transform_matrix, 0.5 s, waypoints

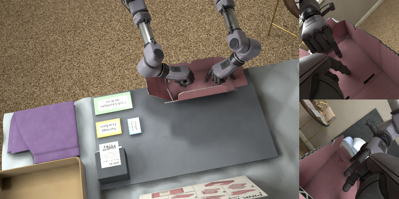R 456 -41 735, 30 30 -90, -1 95 31, 6, tips 16 32 122, 22 64 125, 5 43 74, -11 40 66, -27 38 59. L 473 99 727, 13 -5 -99, 9 100 -4, 77, tips 15 17 120, 26 -105 124, 5 -44 74, -11 -40 67, -27 -38 60. Base. Camera 1310 -291 2216, -49 4 -87, 24 97 -9
right matrix: -0.952 -0.015 0.305 0.456 0.081 0.950 0.301 -0.041 -0.294 0.312 -0.904 0.735; gripper: 0.006; thumb: 0.016 0.032 0.122; index: 0.022 0.064 0.125; middle: 0.005 0.043 0.074; ring: -0.011 0.040 0.066; little: -0.027 0.038 0.059
left matrix: -0.987 0.090 0.135 0.473 0.084 0.995 -0.048 0.099 -0.139 -0.036 -0.990 0.727; gripper: 0.077; thumb: 0.015 0.017 0.120; index: 0.026 -0.105 0.124; middle: 0.005 -0.044 0.074; ring: -0.011 -0.040 0.067; little: -0.027 -0.038 0.060
base: 0.000 0.000 0.000

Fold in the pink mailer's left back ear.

right matrix: -0.958 -0.012 0.287 0.446 0.079 0.950 0.301 -0.045 -0.276 0.311 -0.909 0.717; gripper: 0.044; thumb: 0.022 -0.005 0.125; index: 0.022 0.064 0.126
left matrix: -0.987 0.088 0.137 0.466 0.087 0.996 -0.010 0.102 -0.138 0.002 -0.990 0.715; gripper: 0.061; thumb: 0.014 0.016 0.121; index: 0.024 -0.090 0.127; little: -0.027 -0.037 0.060
